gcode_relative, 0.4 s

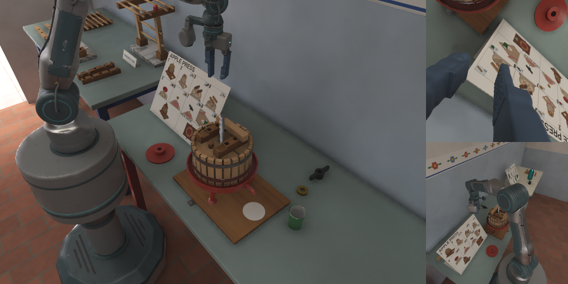R 528 -170 342, -5 0 -100, -47 88 2, 35. Base. Camera -22 -1012 904, 41 63 -66, 83 -56 -2

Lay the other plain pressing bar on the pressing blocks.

G91 G1 X34.7 Y73.9 Z-9.9 A-0.7 B-0.6 C-29.6 S37.9
